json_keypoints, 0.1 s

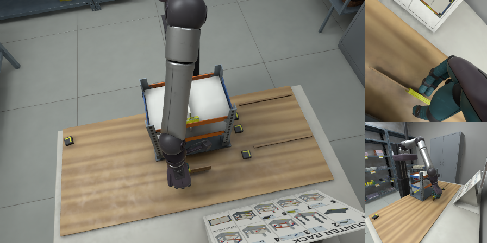R 640 -132 51, -37 0 -93, 93 0 -37, 22, tips 15 14 125, 20 49 122, 5 52 124, -10 40 66, -21 39 60. Base. Camera 930 -140 992, -47 4 -88, 19 98 -5
{"arm": {"points": [683.9, -132.5, 162.2, 620.3, -131.9, 58.2, 659.4, -131.9, 42.8], "thumb": [14.7, 13.5, 125.2], "index": [20.3, 49.3, 122.4], "middle": [4.6, 51.8, 123.7], "ring": [-10.0, 40.3, 65.9], "little": [-21.0, 38.8, 59.7]}, "base": [0.0, 0.0, 0.000]}

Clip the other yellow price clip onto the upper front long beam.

{"arm": {"points": [683.9, -132.5, 154.4, 620.7, -132.0, 50.3, 659.6, -132.0, 35.0], "thumb": [14.5, 13.3, 125.2], "index": [20.3, 49.5, 122.5], "middle": [4.6, 52.0, 123.8], "ring": [-10.0, 40.4, 65.2], "little": [-20.8, 39.2, 59.5]}}
